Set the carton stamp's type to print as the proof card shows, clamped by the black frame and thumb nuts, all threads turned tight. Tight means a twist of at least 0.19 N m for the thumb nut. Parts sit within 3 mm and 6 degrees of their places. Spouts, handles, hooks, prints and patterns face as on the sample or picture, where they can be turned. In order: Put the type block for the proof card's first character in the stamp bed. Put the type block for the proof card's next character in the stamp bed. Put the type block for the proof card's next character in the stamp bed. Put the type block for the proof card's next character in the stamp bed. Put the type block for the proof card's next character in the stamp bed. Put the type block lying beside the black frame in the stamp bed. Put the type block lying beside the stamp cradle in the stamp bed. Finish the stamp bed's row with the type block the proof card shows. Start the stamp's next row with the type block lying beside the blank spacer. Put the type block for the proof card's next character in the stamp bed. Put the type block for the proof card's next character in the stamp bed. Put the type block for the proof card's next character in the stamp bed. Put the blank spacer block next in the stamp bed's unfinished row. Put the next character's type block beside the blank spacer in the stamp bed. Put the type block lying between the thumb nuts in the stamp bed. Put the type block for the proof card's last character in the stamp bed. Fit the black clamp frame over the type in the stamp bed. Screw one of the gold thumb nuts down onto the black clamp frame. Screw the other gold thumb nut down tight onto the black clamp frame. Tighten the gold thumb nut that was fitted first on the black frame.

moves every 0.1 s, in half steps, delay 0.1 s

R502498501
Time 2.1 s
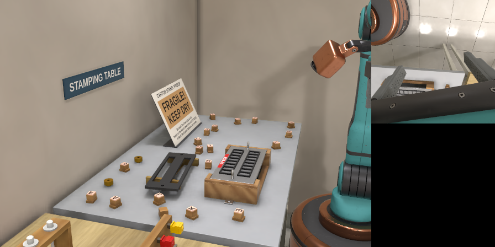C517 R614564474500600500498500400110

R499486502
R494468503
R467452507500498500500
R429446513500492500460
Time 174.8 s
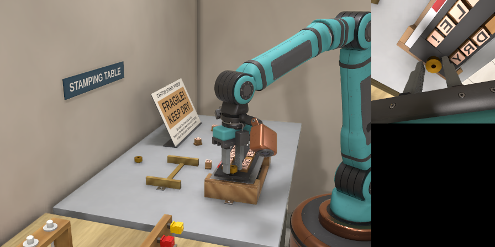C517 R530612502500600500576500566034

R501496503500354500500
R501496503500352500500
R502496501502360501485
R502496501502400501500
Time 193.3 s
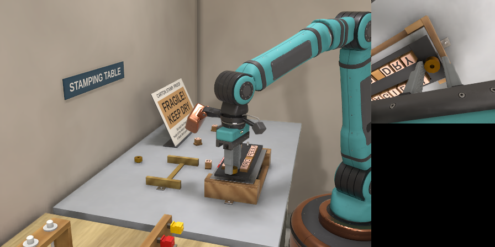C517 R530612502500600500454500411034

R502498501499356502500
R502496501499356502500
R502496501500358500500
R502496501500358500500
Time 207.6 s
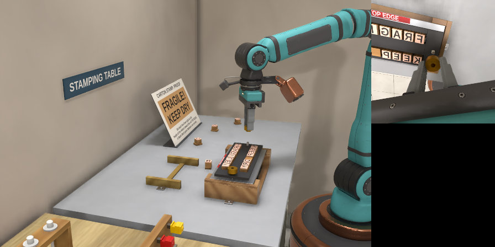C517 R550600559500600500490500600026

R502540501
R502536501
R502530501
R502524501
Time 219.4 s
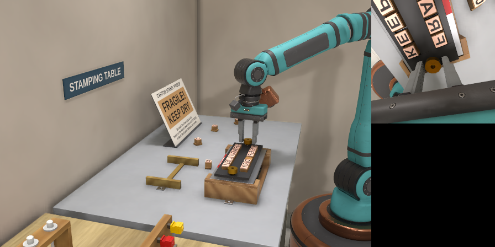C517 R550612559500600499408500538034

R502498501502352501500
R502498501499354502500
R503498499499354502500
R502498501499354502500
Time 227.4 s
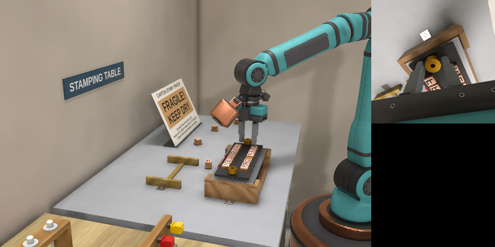C517 R550612559500600500588500452034

R502498501500354500500
R502498501500354500500
R502498501500354500500
R502498501500354500500
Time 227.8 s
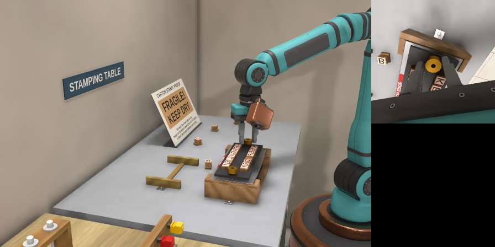C517 R550612559499600500595501532034

R502498501500354500500
R502498501500354500500
R502498501502354501500
R502498501502360501485
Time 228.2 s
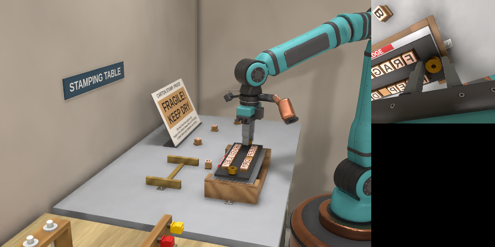C517 R550612559499600499540501592034

R502498501503400499500
R502498501503452499500
R502498501501526498500
R502498501500586500500
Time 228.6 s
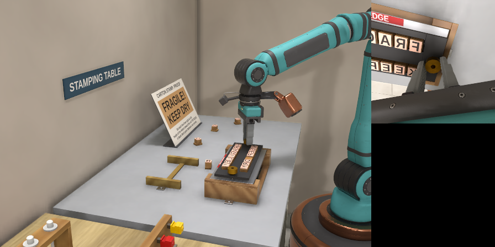C517 R550612559500600499489500599027

R502498501500626500500
R502498501500642500500
R503498499500644500500
R503496499498646499500
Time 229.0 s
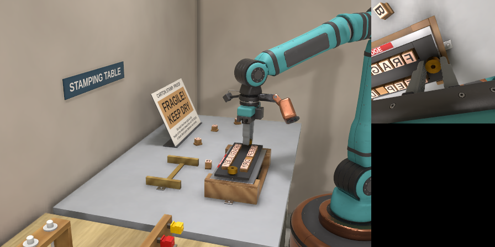C517 R550612559499600500553500585027

R503496499498646499500
R501496498498646499500
R501496498498646499500
R501496498498646499500
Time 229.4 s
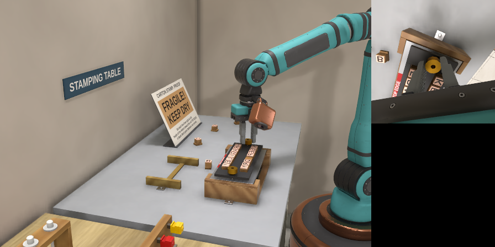C517 R550612559499600500598501518027

R501496498498646499500
R501496498498646499500
R501496498498648499500
R501496498497648501500
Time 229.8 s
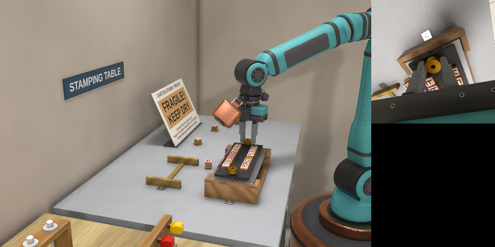C517 R550612559500600500579500439027

R501496498497646501500
R500496500497646501500
R500496500497646501500
R500496500497646501500
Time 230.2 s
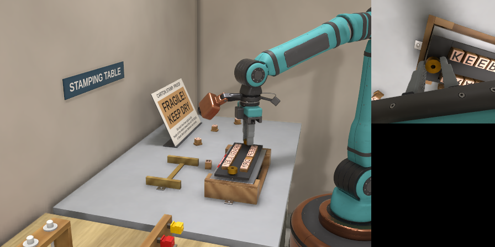C517 R550612559500600500508500400027

R500496500497646501500
R500496500497646501500
R500496500497648501500
R500496500498648499500
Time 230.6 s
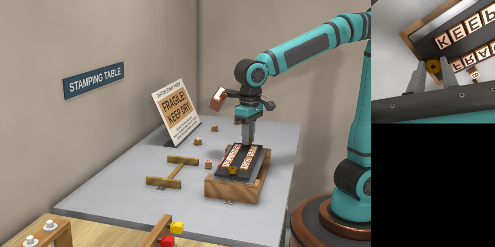C517 R550612559500600500432500427027

R500496500497646501500
R500496500497646501500
R500496500500646500500
R500496500500646500500
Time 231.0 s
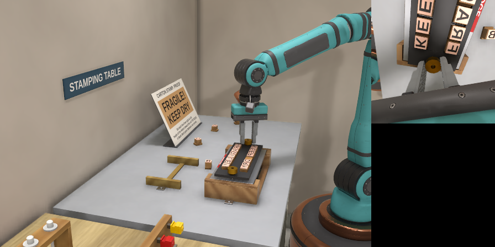C517 R550612559500600500400500502027

R502496501500646500500
R502496501499640502500
R502496501499600502500
R502496501499556502500
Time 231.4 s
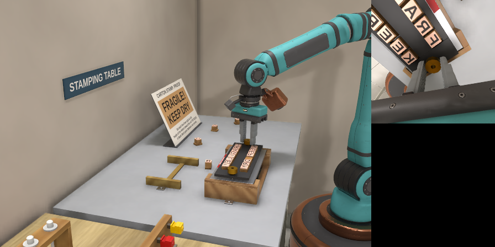C517 R550612559500600500433500574027

hold
hold
hold
hold
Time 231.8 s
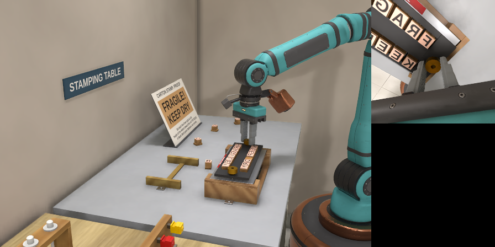C517 R550612559500600500445500583027

R500496500500500500510
R500496500500492500506
R502496501500454500500
R502496501499410502500
R502496501499374502500
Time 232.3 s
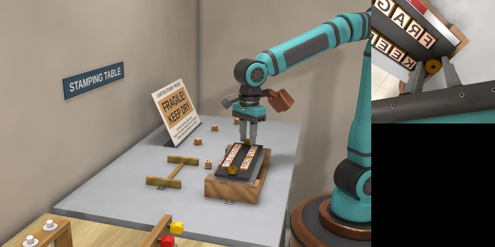C517 R550612559500600500439500580033

R502498501499360502500
R502498501502354501500
R502498501502354501500
R502498501502354501500
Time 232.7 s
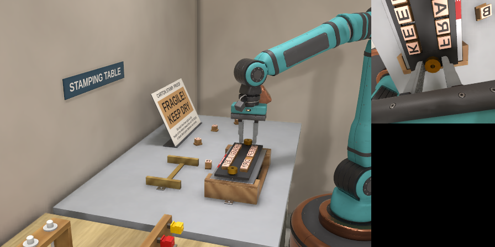C517 R550612559500600499402500518033

R502498501499354502500
R502498501499354502500
R502498501499354502500
R502498501501354503500
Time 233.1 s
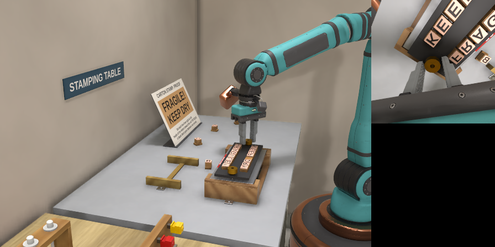C517 R550612559500600500421500439033

R502498501501352503500
R502498501499352502500
R502498501499354502500
R502498501500354500500
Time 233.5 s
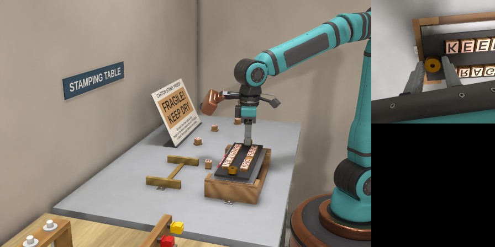C517 R550612559500600500492500400033

R502498501500354500500
R502496501500354500500
R502496501499354502500
R502496501499354502500
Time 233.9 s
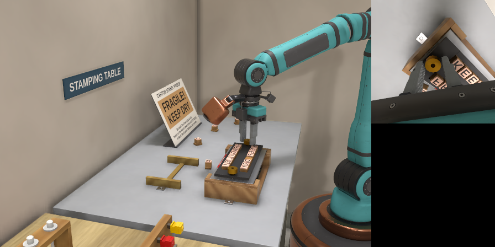C517 R550612559500600500569500427033

R502498501500354500500
R502498501500354500500
R502500501500354500500
R502498501500354500500
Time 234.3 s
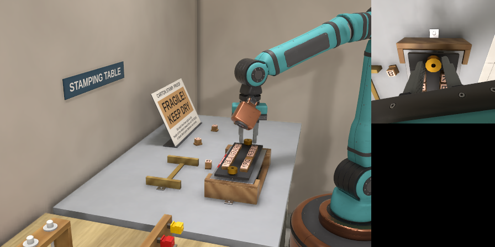C517 R550612559499600500600501502033

R502498501500352500500
R502498501500352500500
R502498501500354500500
R502498501502354501500
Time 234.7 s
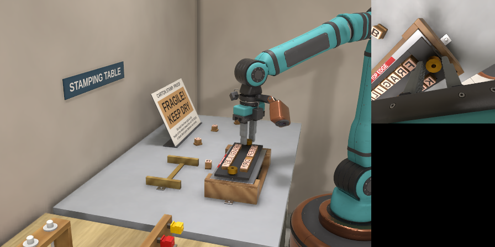C517 R550612559499600499566501576033

R502498501502362501493
R502498501502400501500
R503498499503452499493
R502498501501526498500
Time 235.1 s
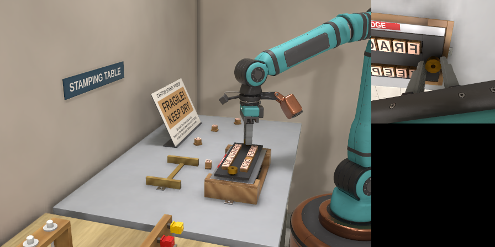C517 R550612559499600499495501600028

R502498501501586498500
R502498501500626500500
R502498501500640500500
R503498499500644500500
